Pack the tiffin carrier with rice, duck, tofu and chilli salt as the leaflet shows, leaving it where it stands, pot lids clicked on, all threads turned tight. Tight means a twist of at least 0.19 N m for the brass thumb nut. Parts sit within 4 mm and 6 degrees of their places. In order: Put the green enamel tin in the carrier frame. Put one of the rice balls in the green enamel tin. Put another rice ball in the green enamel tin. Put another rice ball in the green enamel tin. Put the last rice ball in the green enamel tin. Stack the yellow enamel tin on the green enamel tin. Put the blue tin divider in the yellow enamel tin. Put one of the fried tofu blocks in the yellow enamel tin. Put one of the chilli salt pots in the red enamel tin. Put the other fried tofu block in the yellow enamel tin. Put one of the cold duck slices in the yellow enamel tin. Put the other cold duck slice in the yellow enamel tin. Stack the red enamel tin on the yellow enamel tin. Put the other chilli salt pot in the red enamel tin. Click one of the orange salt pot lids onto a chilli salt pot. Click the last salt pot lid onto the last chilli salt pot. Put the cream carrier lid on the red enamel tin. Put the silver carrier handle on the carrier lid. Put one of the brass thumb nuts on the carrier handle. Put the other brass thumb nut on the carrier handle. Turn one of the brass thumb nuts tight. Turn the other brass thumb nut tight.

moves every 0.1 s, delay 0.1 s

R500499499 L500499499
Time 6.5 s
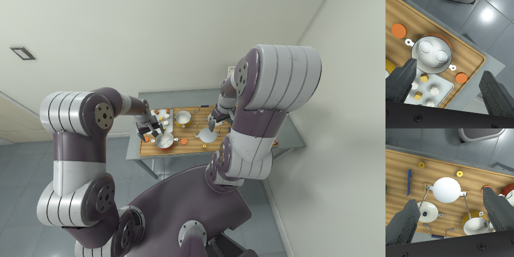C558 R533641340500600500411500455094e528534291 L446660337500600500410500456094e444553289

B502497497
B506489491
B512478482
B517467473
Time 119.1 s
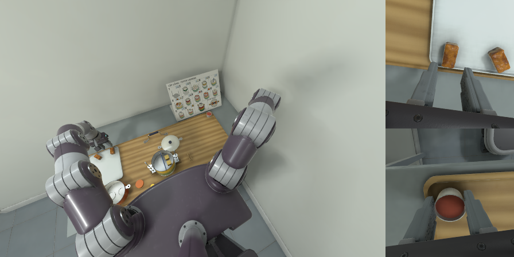C558 R568718339500600499415499447043e563591332 L359703341499600500407499463036e394605297

L500523499
L500527499
L500523499
L500516499
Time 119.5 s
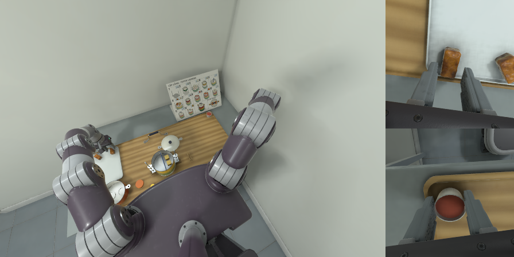C558 R568718339500600499415499447043e564591332 L359714341500600500407500463036e394615297

L500508499
L500504499
hold
hold
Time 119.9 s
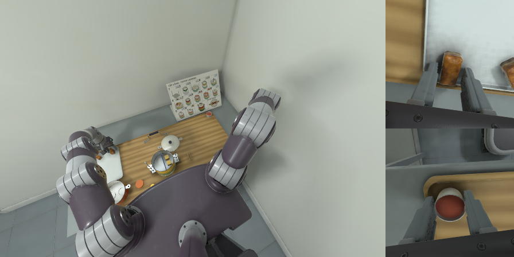C558 R568718339500600499415499448043e564591332 L359716341499600500407499463036e394618297

hold
L500499499500500500497
L500499499500500500496
hold
L500499499500500500497
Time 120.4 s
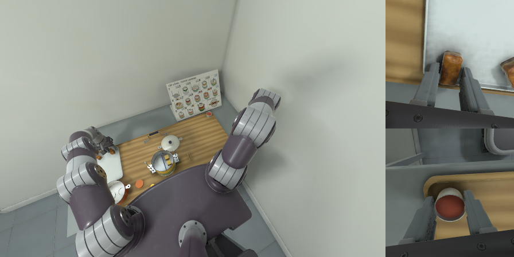C558 R568718339500600499415499447043e564591332 L359716342499600500407499463032e394618297

hold
L500499499500500500497
hold
L500499499500500500497
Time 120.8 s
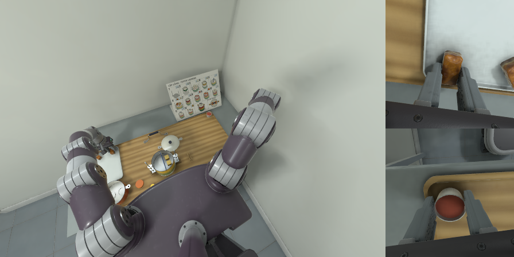C558 R568718339500600499415499448043e564591332 L359716342499600500407499463026e394618298

hold
hold
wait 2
L501492498501501500500
L505484497501503500500
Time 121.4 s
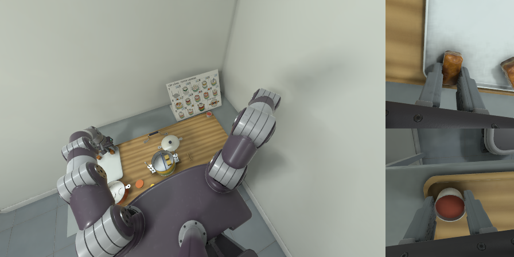C558 R568718339500600499415499447043e564591332 L359715341499600500407499463024e394617297

L517476494500510500500
L532473491500517499500
L543472488500523499500
L550473485499526500500
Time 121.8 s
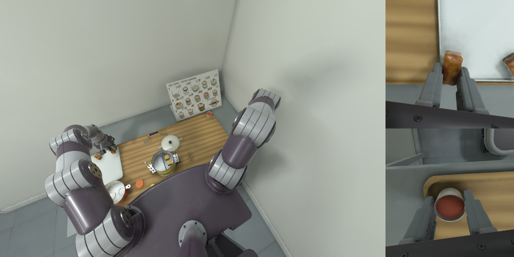C558 R568718339500600499415499448043e564591332 L371705338499600501401500485024e399598298

L554475484499526500500
L555477484499526499500
L555478484499527499500
L555479484499527499500
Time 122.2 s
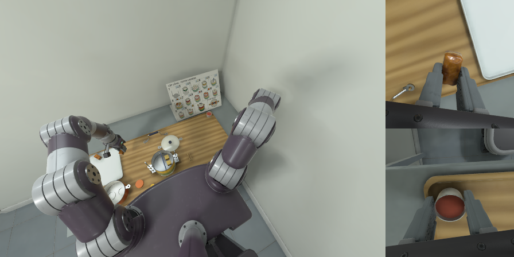C558 R568718340500600499415499448043e563591333 L394695332499600501403499524024e412581297

L556480483499527499500
L557482483499527499500
L557483483499527499500
L556485483499527498500
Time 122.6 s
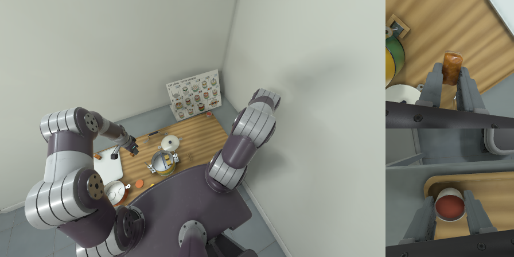C558 R568718340500600499415499448043e563591333 L418688325499600501419498559024e426569293

L556487484499526498500
L556491484499526499500
L550497485500523499500
L541503487500520499500
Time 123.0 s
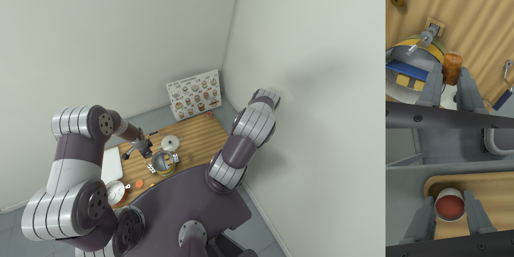C558 R568718340500600499415499448043e563591333 L440684319499600500446499584024e441564290

L525508492500514499500
L512510495500509499500
L504507498
L501502499
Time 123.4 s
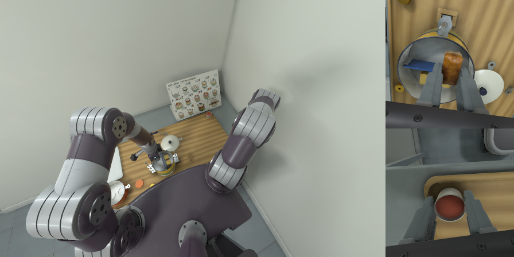C558 R568718340500600499415499447043e563591332 L447688316500600501459499591024e445566291

L500499499500500499500
hold
hold
L500506499
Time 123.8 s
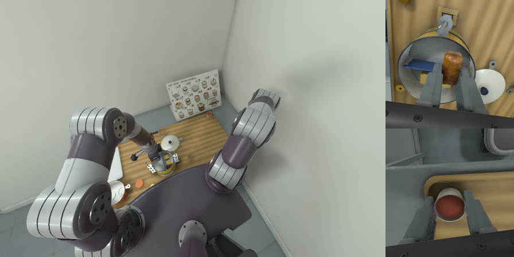C558 R568718340500600499415499447043e563591333 L447688317500600501459500591024e445566291

L500514499500501501500
L500523500
L500527499500500500500
L499524499
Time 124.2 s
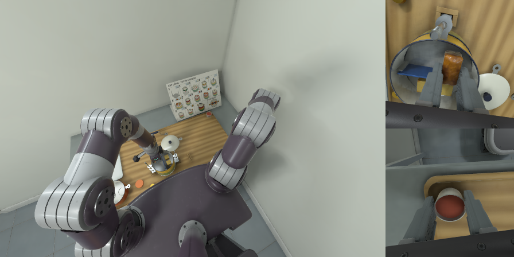C558 R568718340500600499415499447043e563591333 L448697317500600500460500591024e446573296

L499517499
L499509499
L500504498501500500504
hold
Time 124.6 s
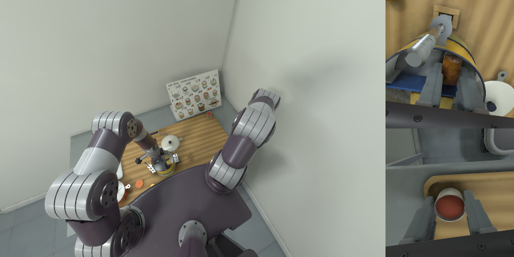C558 R568718340500600499415499447043e563591332 L448702317500600500459500591024e446578298

hold
hold
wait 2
L499490499
L499480499
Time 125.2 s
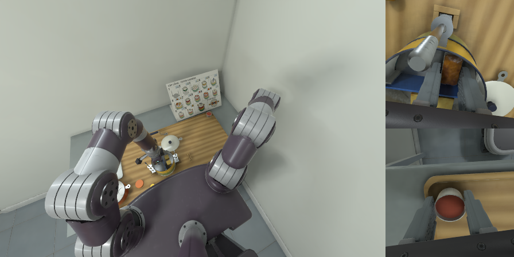C558 R568718340500600499415499447043e563591332 L448701317500600501460499591028e446577298

L499473500500499500500
L498471500500498500500
L491477502499494500500
L480485504499487500508
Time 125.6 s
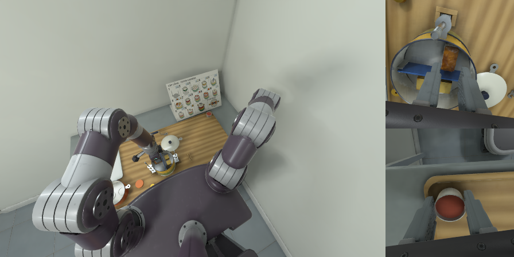C558 R568718340500600499415499448043e563591333 L446690318500600501456499590028e444568293

L463492509500477500500
L449495512500470500500
L440498513500465500500
L437501512500463500500
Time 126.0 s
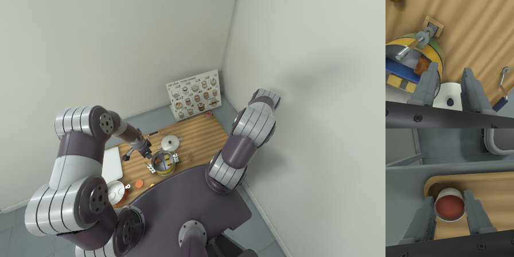C558 R568718340500600499415499447043e563591333 L427687323501600500424500564036e431568293

L437503510500464501500
L437504509500464501500
L437505508500463501500
L437506507500463501500
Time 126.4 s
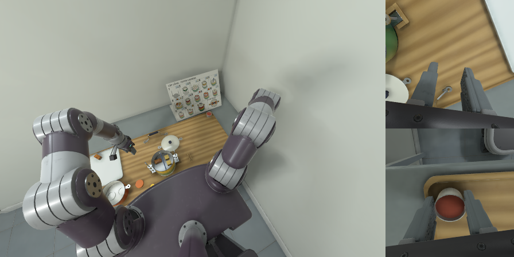C558 R568718340500600499415499447043e563591333 L400689327501600500401501516036e415574294

L436507505500463502500
L436507503500463502500
L436508502500463501500
L436510501500463501500
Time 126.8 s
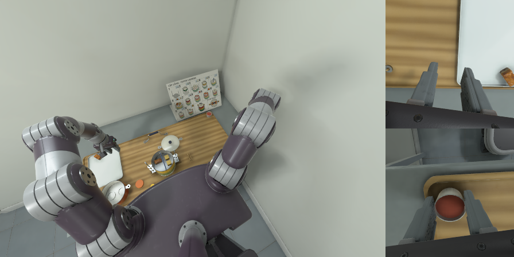C558 R568718340500600499415499447043e563591333 L374692330501600500407501463036e400583293

L437512498500464501500
L439513496500465501500
L446515495500468502500
L456516495500472502500
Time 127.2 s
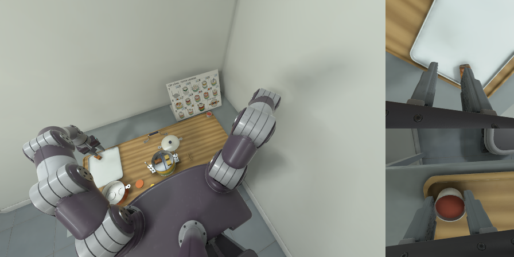C558 R568718339500600499415499447043e564591333 L349697329501600499437500422036e388600290

L471514496501480501500
L484511497501488501500
L494507498
L499503499500498501500
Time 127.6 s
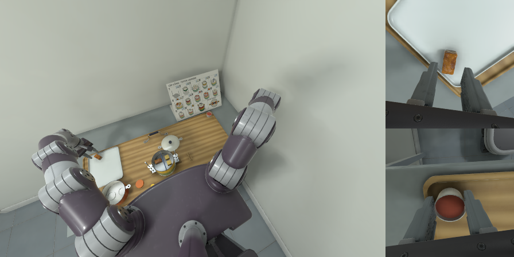C558 R568718339500600499415499448043e564591333 L340702328500600500454500411036e384610289

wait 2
L500499499
hold
L500503499
L500510499
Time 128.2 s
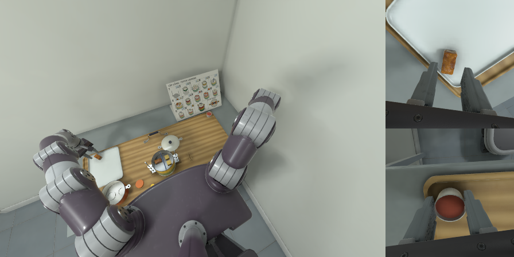C558 R568718339500600499415499447043e564591333 L340703328500600500455500411036e384610289

L500518499
L500525499501500501500
L501526499
L501519499
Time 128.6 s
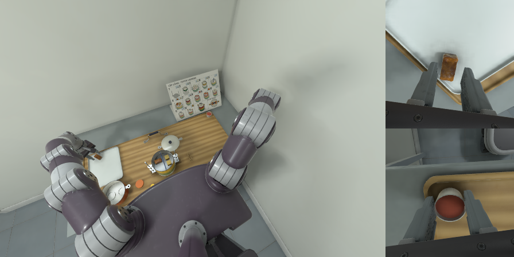C558 R568718339500600499415499447043e564591332 L340712328500600500455500411036e384620289

L500511499
L500505499
L500502499
hold
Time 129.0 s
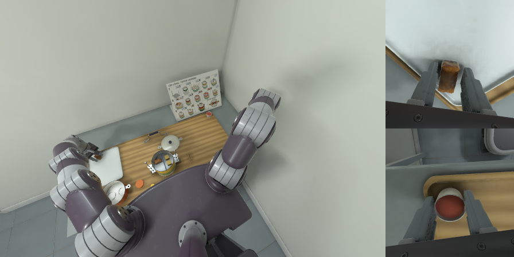C558 R568718339500600499415499448043e564591332 L340716328499600500455500411036e384623288

hold
L500499499500500500497
L500499499500500500496
hold
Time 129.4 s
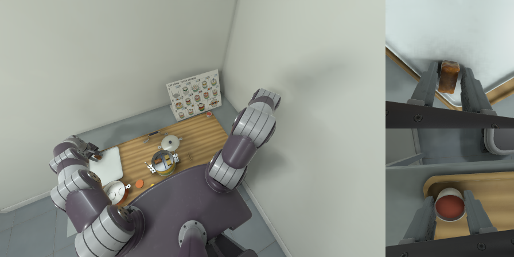C558 R568718339500600499415499448043e564591333 L340716328499600500455500411032e384624288

L501499499500500500497
hold
L500499499500500500497
L500499499
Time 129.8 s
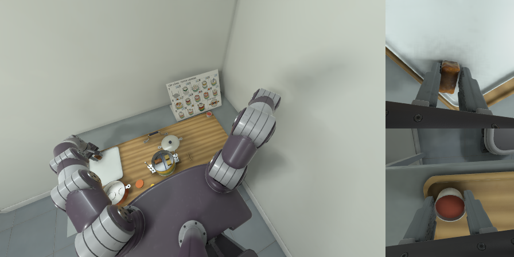C558 R568718339500600499415499447043e564591333 L340716328499600500455500411026e384624288

L500499499500500500497
L501499499
hold
hold
